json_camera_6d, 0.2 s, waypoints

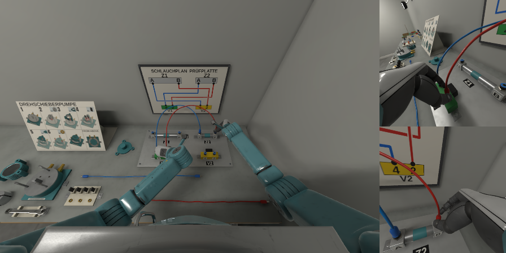R 166 17 777, -40 33 85, 63 -58 52, 9, tips 17 30 124, 17 64 125, 7 45 63. L -124 130 685, 5 20 98, 99 10 -7, 10, tips 16 -30 124, 16 -65 126, 7 -44 67. Base. Head 0 49. Camera 688, 0 -66 -75
{"right": {"position": [0.166, 0.017, 0.777], "rotation": [-0.671, -0.741, -0.024, 0.625, -0.583, 0.519], "gripper": 0.009, "thumb": [0.017, 0.030, 0.124], "index": [0.017, 0.064, 0.125], "middle": [0.007, 0.045, 0.063]}, "left": {"position": [-0.124, 0.130, 0.685], "rotation": [0.108, -0.975, 0.196, 0.993, 0.097, -0.068], "gripper": 0.010, "thumb": [0.016, -0.030, 0.124], "index": [0.016, -0.065, 0.126], "middle": [0.007, -0.044, 0.067]}, "base": [0.000, 0.000, 0.000], "head": [0.000, 0.852]}

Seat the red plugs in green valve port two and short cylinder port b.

{"right": {"position": [0.165, 0.013, 0.774], "rotation": [-0.724, -0.682, 0.103, 0.624, -0.586, 0.517], "gripper": 0.010, "thumb": [0.016, 0.029, 0.124], "index": [0.016, 0.065, 0.126], "middle": [0.007, 0.044, 0.069]}, "left": {"position": [-0.124, 0.127, 0.682], "rotation": [0.138, -0.932, 0.334, 0.989, 0.115, -0.089], "gripper": 0.010, "thumb": [0.016, -0.030, 0.124], "index": [0.016, -0.065, 0.126], "middle": [0.007, -0.045, 0.071]}, "base": [0.000, 0.000, 0.000], "head": [-0.002, 0.851]}
